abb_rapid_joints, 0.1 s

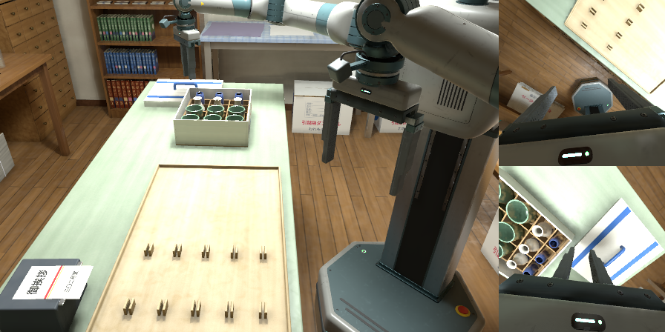R joints 101 106 -93 78 -94 97 -18, 268 -847 130, 1 1 -100, -18 -98 -1, 37. L joints 94 23 -72 104 -81 108 -97, 550 67 257, 0 0 -100, 0 -100 0, 128. Torso joints 655. Base. Camera 1094 366 632, -58 -62 -53, -73 68 0
T_ROB_R: MoveAbsJ [101.1,106.1,-92.7,78.0,-94.1,96.9,-17.7], vmax, fine, tool0;
T_ROB_R: g_MoveTo 36.5;
T_ROB_L: MoveAbsJ [94.3,23.5,-72.5,104.1,-81.2,107.5,-97.4], vmax, fine, tool0;
T_ROB_L: g_MoveTo 128.0;
Set_torso [655.1];
Set_base [0.0,0.0,0.0];

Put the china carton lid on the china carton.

T_ROB_R: MoveAbsJ [102.4,105.2,-92.7,70.1,-96.3,97.1,-12.3], vmax, fine, tool0;
T_ROB_R: g_MoveTo 31.5;
T_ROB_L: MoveAbsJ [94.4,23.5,-72.5,104.0,-81.1,107.6,-97.4], vmax, fine, tool0;
Set_torso [654.2];
Set_base [0.1,0.1,0.0];
